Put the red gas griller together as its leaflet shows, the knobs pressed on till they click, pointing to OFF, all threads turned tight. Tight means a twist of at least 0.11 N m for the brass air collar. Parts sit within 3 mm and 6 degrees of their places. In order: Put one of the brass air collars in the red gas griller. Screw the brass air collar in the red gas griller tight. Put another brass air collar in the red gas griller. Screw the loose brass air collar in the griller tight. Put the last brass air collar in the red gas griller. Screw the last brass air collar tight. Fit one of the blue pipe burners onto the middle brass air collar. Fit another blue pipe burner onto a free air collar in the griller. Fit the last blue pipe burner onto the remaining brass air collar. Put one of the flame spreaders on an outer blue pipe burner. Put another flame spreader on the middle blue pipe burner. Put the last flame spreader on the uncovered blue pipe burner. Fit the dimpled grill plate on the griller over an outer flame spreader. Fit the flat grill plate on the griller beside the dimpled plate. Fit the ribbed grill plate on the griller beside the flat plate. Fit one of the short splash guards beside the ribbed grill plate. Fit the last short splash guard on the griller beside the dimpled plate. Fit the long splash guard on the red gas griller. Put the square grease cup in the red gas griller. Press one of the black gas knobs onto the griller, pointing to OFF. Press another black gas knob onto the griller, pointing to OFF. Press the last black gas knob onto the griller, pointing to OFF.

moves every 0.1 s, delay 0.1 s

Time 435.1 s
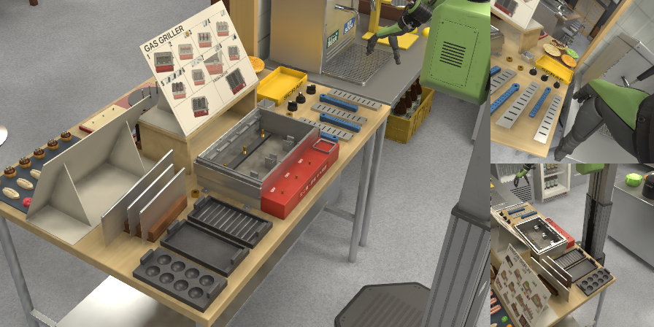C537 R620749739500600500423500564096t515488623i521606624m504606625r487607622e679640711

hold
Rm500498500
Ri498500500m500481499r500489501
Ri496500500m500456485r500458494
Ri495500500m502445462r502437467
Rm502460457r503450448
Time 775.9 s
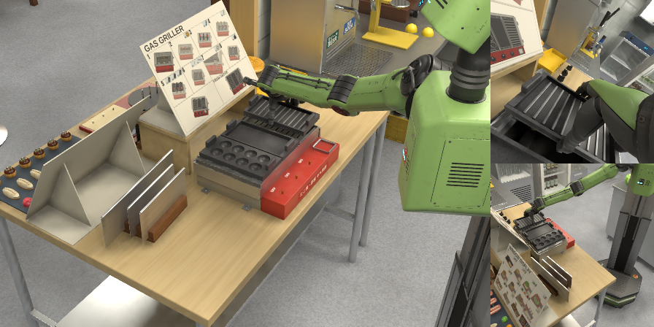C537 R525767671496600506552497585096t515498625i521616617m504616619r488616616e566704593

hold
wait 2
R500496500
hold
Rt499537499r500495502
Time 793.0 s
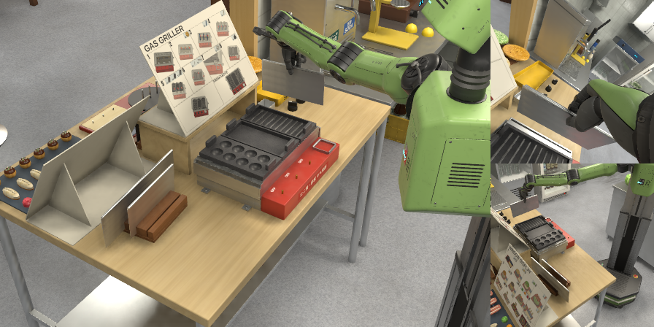C537 R535734685502600501555498584000t515541624i522553625m506554625r490543556e565685603

hold
hold
R500499499
R499504499e500505500
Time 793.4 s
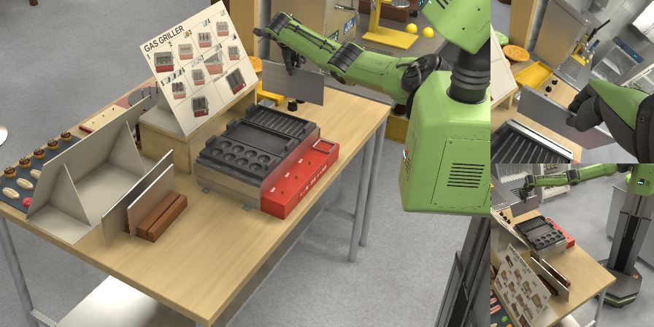C537 R535734685502600502555498584000t515541624i522553625m506554625r490543556e565686603

R499512499e500513500
R500519499t502521491m500491496e500520500
R500521500e500522500
R500517500e500518500
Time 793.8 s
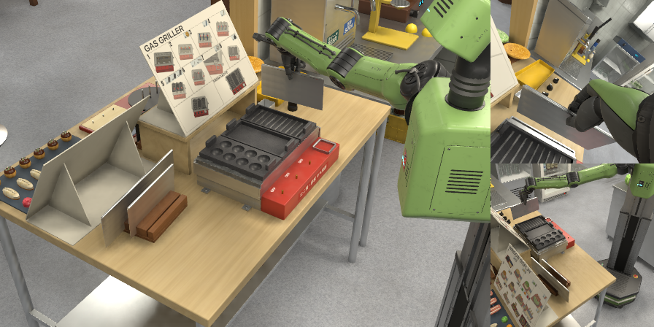C537 R535739685502600502555498584000t515541624i522553625m506554625r490543556e565691602

R500508499e500510500
Re500503500
hold
hold
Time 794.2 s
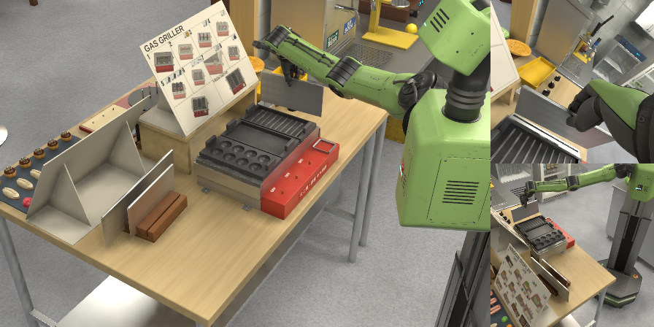C537 R535744685502600502555498584000t514541624i522553625m507554625r490543556e565696602

hold
R503485501500501500500
R507470502500503500500
R514461504500505500500
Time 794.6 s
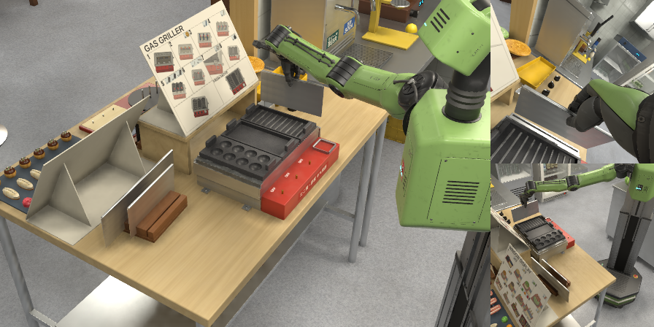C537 R535743685502600501555498584000t514541624i522553625m507554625r490543556e566695603

R519465504501506500500
R514477503501505500500
hold
hold
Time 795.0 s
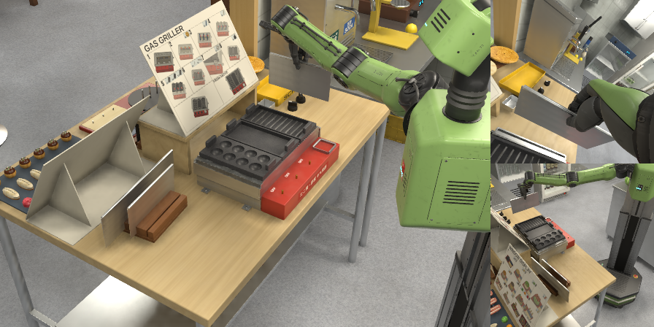C537 R541730687502600502561497579000t514541624i522553625m507554625r490543556e569690605

hold
hold
hold
hold
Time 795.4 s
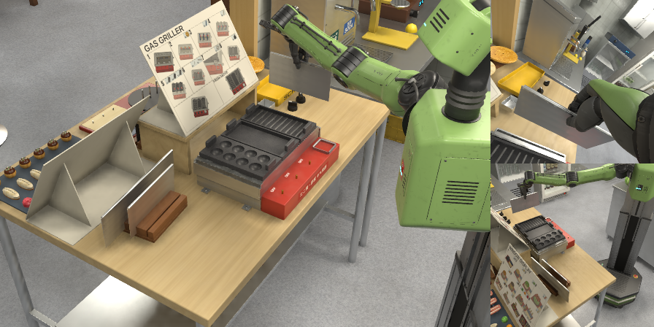C537 R541729687502600502561497579000t514541624i522553625m507554625r490543556e569690605

Ri499489495m499490494
hold
hold
hold
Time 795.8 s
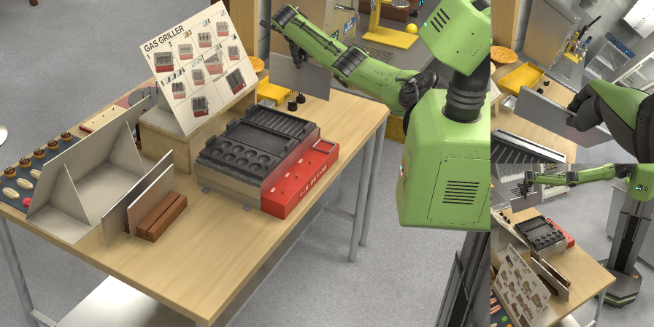C537 R541729687502600502561497579000t514541624i524552625m507554625r490543556e569690605

B500500506
B500500514
B500500516
Rt503521491i497491496
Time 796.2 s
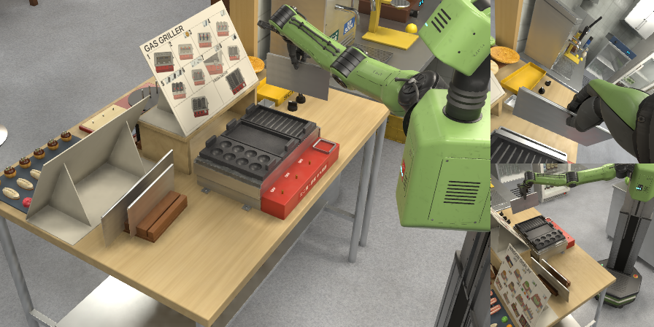C537 R538729686502600502560497580000t514541624i524552625m507554625r490543556e567690605

hold
hold
hold
hold
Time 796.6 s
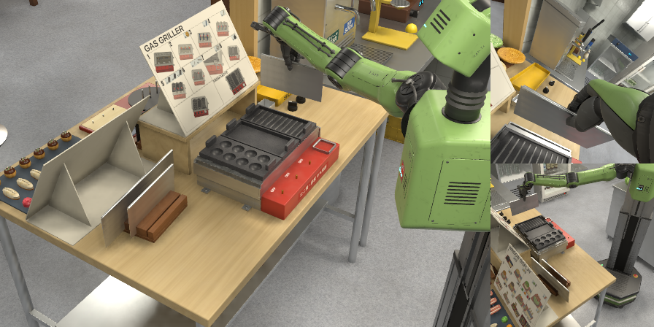C537 R534729684502600502559497581000t515541624i523553625m507554625r490543556e565690604

hold
R501512501
R502526503500500501500
R503533503
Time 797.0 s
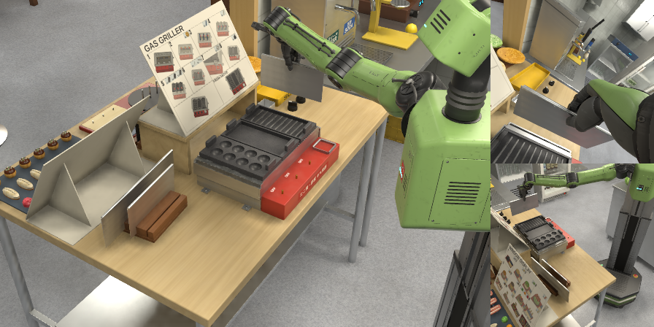C537 R535731685502600502559497581000t515541624i523553625m507554625r490543556e565691604

R502532502500501501500t504520492i498489496m498489495
R502528501501501501500
R501521499501500501500
R500512499
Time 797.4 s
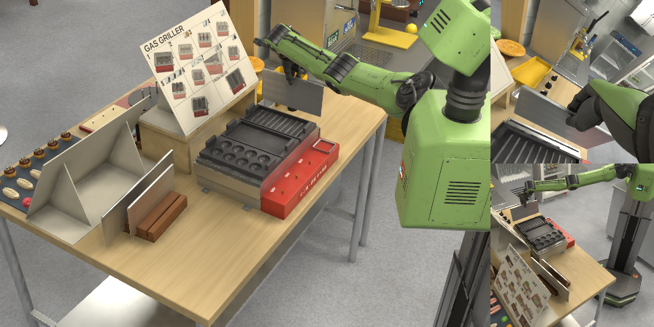C537 R536745686500600502560498580000t515541624i524553626m506554625r490543556e563693602

hold
hold
hold
hold
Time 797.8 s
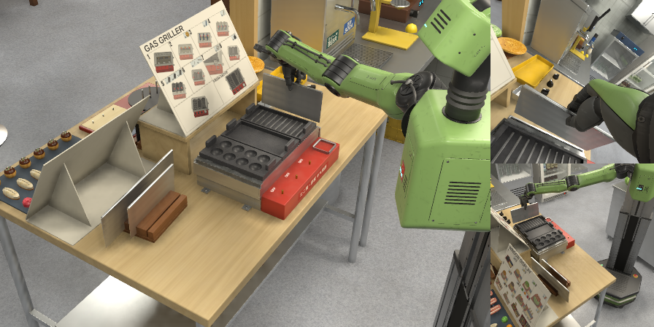C537 R536749686500600503559498581000t515540624i524553626m506554625r490543556e562694602

hold
R500498499
hold
hold
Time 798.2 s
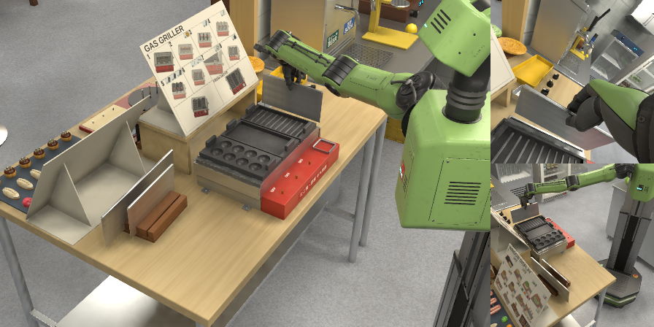C537 R536748686500600503559498581000t515540624i524553626m506553625r490543556e562694602

R498501500500498500500
R496505500500496500500
R497508500
R499508499
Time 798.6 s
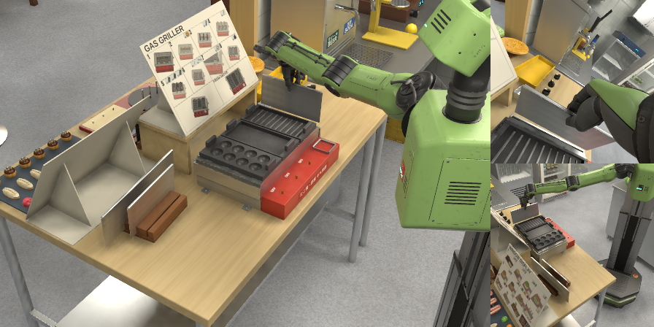C537 R535750686500600503557498582000t515540624i524553626m506553625r490543556e562695602

R497505496
R495501495499500501500
R498502498497501503500
R502504500497501504500
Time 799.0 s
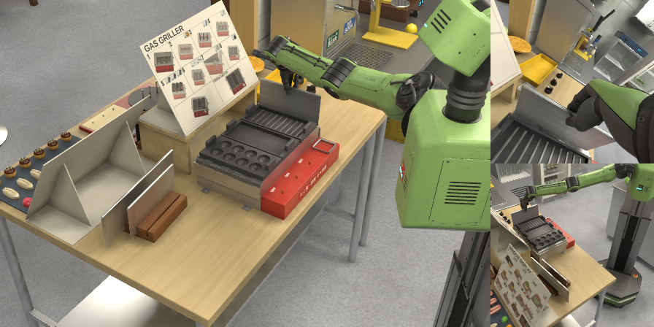C537 R534752685499600502556499583000t515540624i524553626m506553625r490543556e561696601

R503503497499501499500
R502501493502501495500
R501503493504500495500
R500504496503499497500
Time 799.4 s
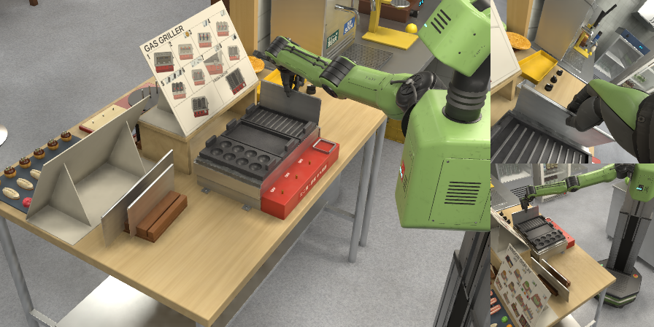C537 R535754684500600501558499582000t515540624i524552626m506554625r490543556e561696601

R500503498
hold
hold
hold
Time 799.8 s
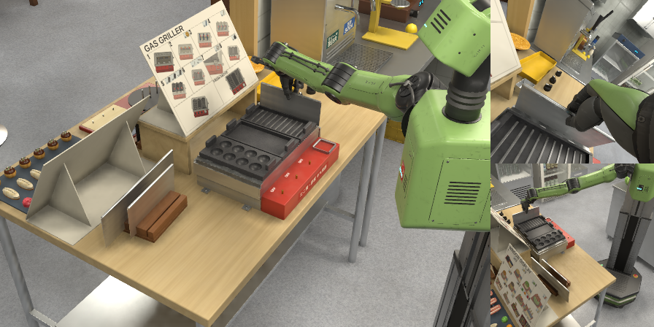C537 R535756683503600503557496582000t515540624i524552626m506553625r490543556e562699600

R500504500500500501500
R500510500500499501500
R499513500500498502500
R499513500501498502500t502516494i497492496m500493496
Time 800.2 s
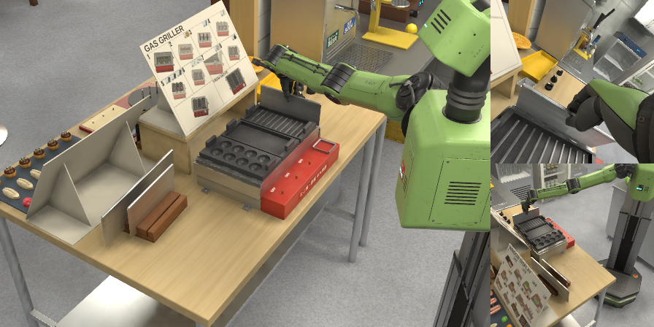C537 R535759684501600503556496583000t515540624i524553626m506553625r490543556e562699600

R499507500t501506498i499497499m500498499
Rt500499500i500501500m500501500
R500501499t500498500i501502500m500502500
Rt500497500i500503500m500503500
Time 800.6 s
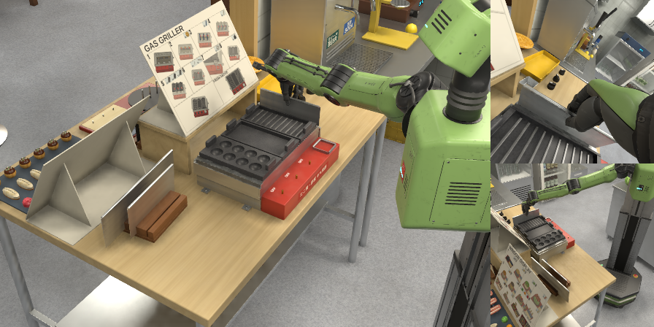C537 R534761684500600504555497583001t515539624i524554626m506555625r490543556e561700599

Rt500496500i500504500m500504500
Rt500494500i500507500m500506500r500498504
Rr500497506
Rr500497507
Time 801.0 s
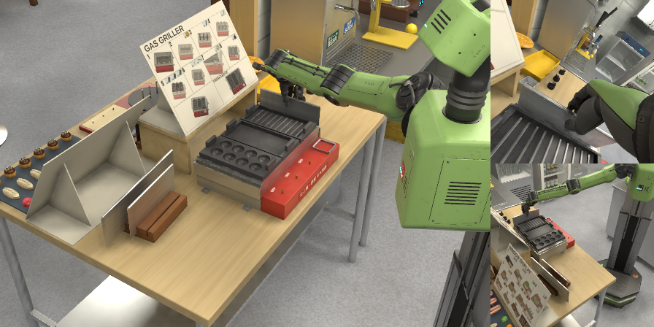C537 R534762684500600504555497583011t515534624i524560626m506560625r490542558e561700599

Rr500499505
R499497500r500500504
R497485498499499498500
R494471496497498496500
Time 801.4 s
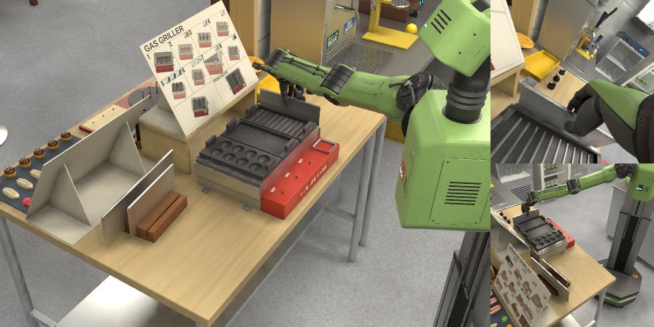C537 R534761684500600504555497583015t515532624i524562626m506562625r490540565e561700599

R486463490495494495500
R478463484494489494500
R473469480494485494500
R471477478494483494500
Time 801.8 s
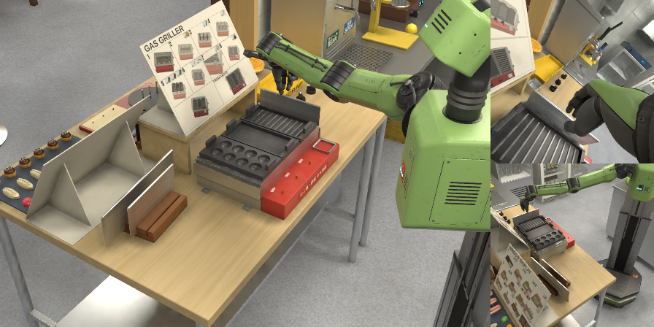C537 R527746679508600498545498589015t515532624i524562626m506562625r490540566e561697600

R471484477495482495500
R471488477496482495500
R472492478497482496500
R472494478498482496500
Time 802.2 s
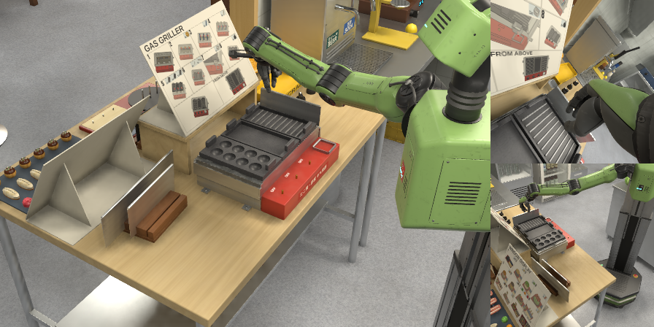C537 R516739669517598495520502598015t515532624i524562626m506562625r490540566e559699598

R472496478499482497500
R472498478500482497500
R473500478500482497500
R473502478501481497500
